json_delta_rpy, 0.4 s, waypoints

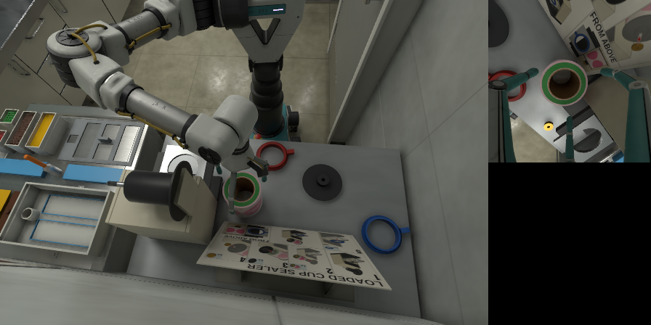R 550 -90 165, 15 -7 -99, 33 -94 12, 144, tips 0 -79 199, 68 39 200, -68 39 200. Base. Camera 801 -5 887, -41 -9 -91, -2 100 -9

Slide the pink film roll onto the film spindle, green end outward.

{"arm": {"position": {"x": -7.2, "y": 1.4, "z": -30.4}, "rotation": {"roll": 0.0, "pitch": -0.1, "yaw": 0.0}, "grip": 0.83, "thumb": {"thumb_x": 0.0, "thumb_y": 1.5, "thumb_z": 0.0}, "index": {"index_x": -1.0, "index_y": -0.4, "index_z": 0.0}, "middle": {"middle_x": 1.0, "middle_y": -0.4, "middle_z": 0.0}}}
